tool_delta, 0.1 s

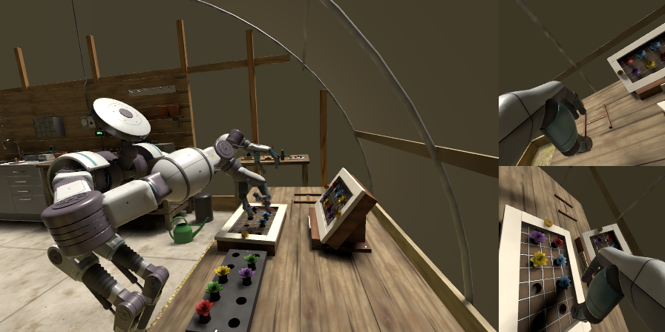R 15 318 840, 17 94 -30, 87 0 50, 34, tips 21 21 153, 21 96 155, 9 55 92. L 97 249 1267, 34 94 -2, -94 34 4, 50, tips 21 -23 154, 33 -93 154, 9 -93 154. Base. Camera 445, -1 18 98, 100 6 0

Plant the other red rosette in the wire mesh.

R466458511500501499504t501498500i500502500m500500500 L501500499500500500501t500500500i500500500m500499500 B500500500
